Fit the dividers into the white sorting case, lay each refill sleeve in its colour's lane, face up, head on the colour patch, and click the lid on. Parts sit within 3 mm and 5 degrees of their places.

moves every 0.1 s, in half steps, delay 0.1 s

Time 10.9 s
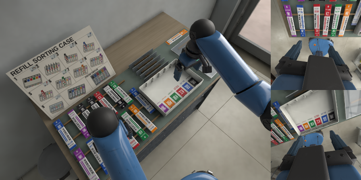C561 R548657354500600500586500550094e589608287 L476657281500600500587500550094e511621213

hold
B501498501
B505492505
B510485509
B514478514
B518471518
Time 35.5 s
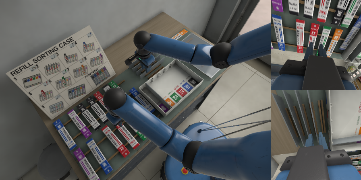C561 R506692387508599507566500424022e577631356 L477684310500600500574500567022e541648268

R508536506
R504532502
R503518499
R501506498
R500500500
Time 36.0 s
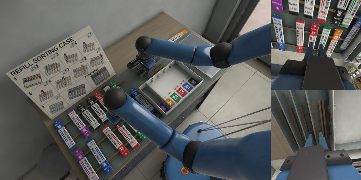C561 R507699387508599507566500424022e577631356 L477684310500600500574500567022e541648268

R500498500500500500478
hold
hold
R500500500
hold
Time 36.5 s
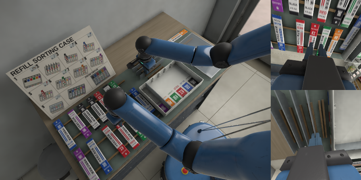C561 R507699387508599507566500424002e577631356 L477684310500600500574500567022e541648268

hold
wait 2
R500482500
R501460498
R506442492500492500500
R514434482500480500500
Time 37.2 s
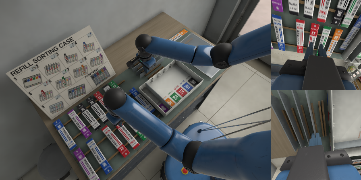C561 R507693387508599507566500425002e579632356 L477684310500600500574500567022e541648268

R525452467498462499500
R537478450498444499500
R546494439497430501500
R551500433497422501500
R552502431498418499500
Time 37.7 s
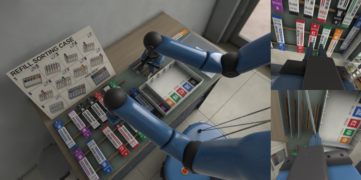C561 R516685375502600508594501465002e593642348 L477684310500600500574500567022e541648268

R552502429498418499500
R552502429496420498500
R551502433497422497500
R546502439497430497500
R538502447498440499500
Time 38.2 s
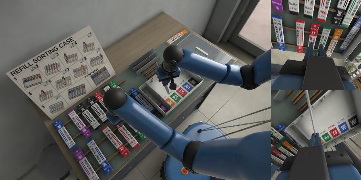C561 R531685356497600506591500540002e610648340 L477684310500600500574500567022e541648268

R527500462498456499500
R517500477498474499500
R507500490498488499500
R501500498
hold
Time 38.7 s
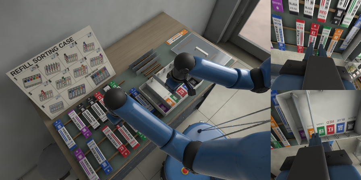C561 R536685348496600504576500566002e615649339 L477684310500600500574500567022e541648268

hold
hold
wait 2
R500502500
R500506500
R500508500
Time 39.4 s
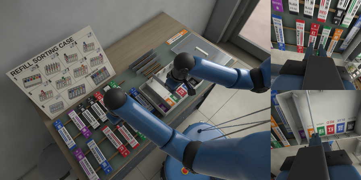C561 R536686348496600504576500565002e615649339 L477684310500600500574500567022e541648268

R500508500
R500506500
R498506504
R498506504502500501500
R499506502
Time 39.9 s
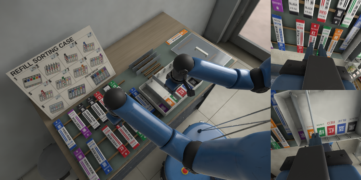C561 R536688349496600504576500565002e615649339 L477684310500600500574500567022e541648268

R500508500504500502500
R500510500505500504500
R501512498
R501512498503500503500
R500510500
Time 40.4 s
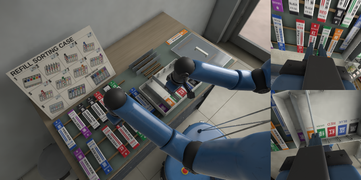C561 R536691348494600507576500565002e618649338 L477684310500600500574500567022e541648268

R500510500
R500510500
R502510501
R502510501
R500510500
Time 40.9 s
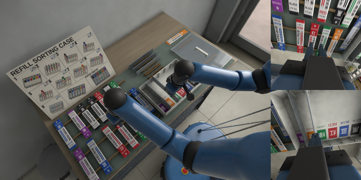C561 R536693348493599508576500566002e618650338 L477684310500600500574500567022e541648268

R500510500
R500510500
R500510500
R500510500
R500510500
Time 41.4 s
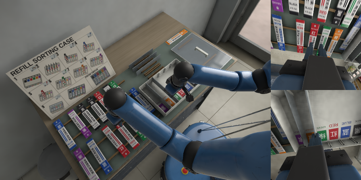C561 R536696348493599508576500565002e619650338 L477684310500600500574500567022e541648268

R502510501
R502508501
R500506500
hold
hold
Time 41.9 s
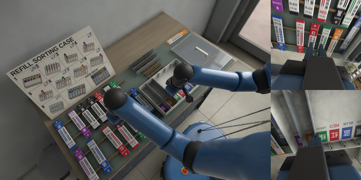C561 R536698348493599508576500565002e619650338 L477683310500600500574500567022e541648268

R500500500
hold
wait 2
R500500500500500500516
hold
hold
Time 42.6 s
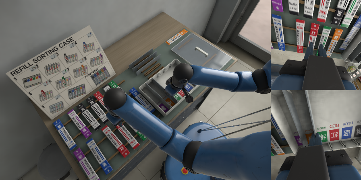C561 R536698348493599508576500565005e619650338 L477684310500600500574500567022e541648268

hold
R500498500
R500484500
R499470502500502500504
R494464508500510500500
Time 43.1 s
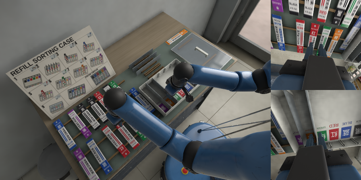C561 R536695349493599508576500565022e618650338 L477683310500600500574500567022e541648268

R485468520500522500500
R468480539500538500500
R457494555500554500500
R447500568500568500500
R439500576500578500500
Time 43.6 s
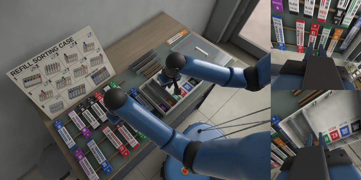C561 R524691363498599510598500520022e605647342 L477683310500600500574500567022e541648268

R436500579500580500500
R438500578502580501500
R438498578502580501500
R439498576500580500500
R445500568499570502500
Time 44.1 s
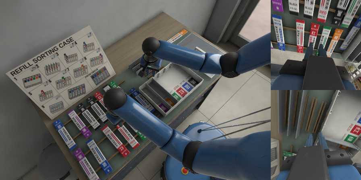C561 R509691382506599509588499452022e581635353 L477683310500600500574500567022e541648268

R454500556501558503500
R467498540502542501500
R479498524502526501500
R491500511501514503500
hold
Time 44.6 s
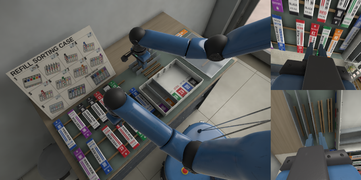C561 R501691393508599507565500424022e570624360 L477684310500600500574500567022e541648268

R501498498500500500500
hold
hold
hold
hold
R506518502
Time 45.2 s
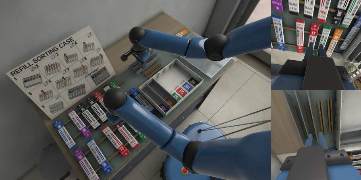C561 R501691392508599507565500424022e570624360 L477684310500600500574500567022e541648268

R510534507
R507536505
R501530503
R500518500
hold
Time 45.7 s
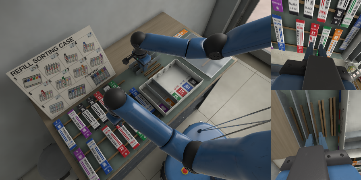C561 R502699393508599507565500424022e570623361 L477684310500600500574500567022e541648268

hold
R501500498500500500478
hold
hold
hold
hold
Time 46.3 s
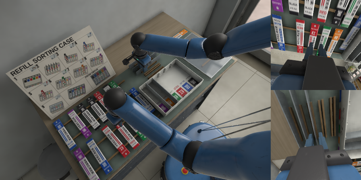C561 R502699393508599507565500424010e570623361 L477684310500600500574500567022e541648268

hold
hold
hold
R502480501
R503458499500498500500
R508442492500490500500
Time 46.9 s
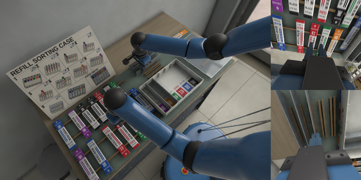C561 R502696393508599507565500424002e571625360 L477684310500600500574500567022e541648268

R518434484500480500500
R538452468500462500500
R555478454498444499500
R568496442498430499500
R576500435498422499500
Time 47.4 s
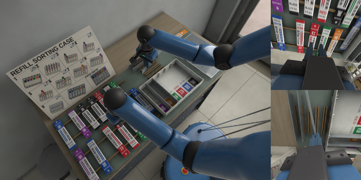C561 R511684385504600509588501452002e586638352 L477684310500600500574500567022e541648268

R580502430496418498500
R580504430496416498500
R579504432496416498500
R579504434496420498500
R569502441499428497500
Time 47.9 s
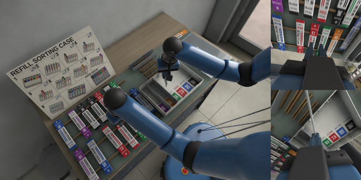C561 R533685366497600507596501528002e611648342 L477684310500600500574500567022e541648268

R556502450499440497500
R539502465499458497500
R525502478498474499500
R513502490498486499500
hold
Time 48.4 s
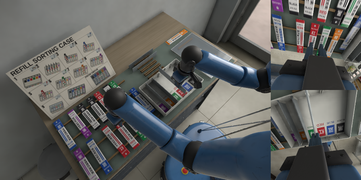C561 R545685356496600504576500565002e622650339 L477684310500600500574500567022e541648268

R500500500
hold
hold
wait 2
R500502500
R501504498
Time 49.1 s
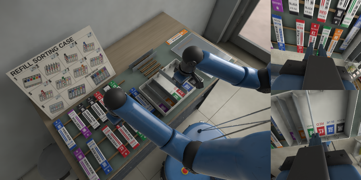C561 R545685356496600504575500566002e622650339 L477684310500600500574500567022e541648268

R501506498
R500508500
R497508501
R497506503
R497506503
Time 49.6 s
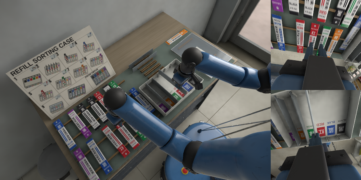C561 R545688356496600504575500566002e622650339 L477684310500600500574500567022e541648268

R499508502502502501500
R500508500503502503500
R500510500505500504500
R502510501
R502510501504500502500
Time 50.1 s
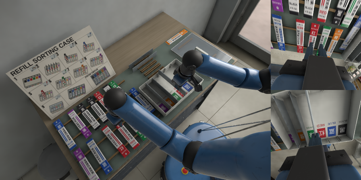C561 R545690356494600507576500565002e625650338 L477683310500600500574500567022e541648268

R501510498503500503500
R501512498
R500512500
R500510500
R500510500
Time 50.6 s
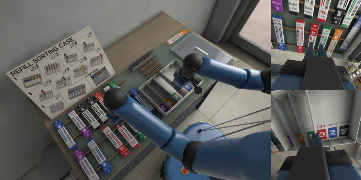C561 R545693356493599508576500565002e626650338 L477684310500600500574500567022e541648268

R500510500
R500510500
R500510500
R500510500
R500510500
